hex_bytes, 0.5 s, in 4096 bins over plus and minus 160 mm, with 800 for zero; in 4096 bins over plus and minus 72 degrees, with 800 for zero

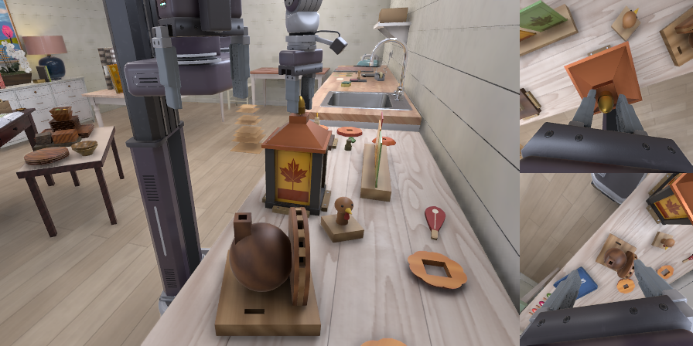R -73 70 414, -1 100 0, 79 1 61, 94. L 90 150 686, 0 100 1, -75 0 -66, 38. Base. Camera 406, -1 43 90, 100 3 0

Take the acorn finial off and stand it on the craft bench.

7FD8038018008008000008038007F98027FE7FFFFF800800800
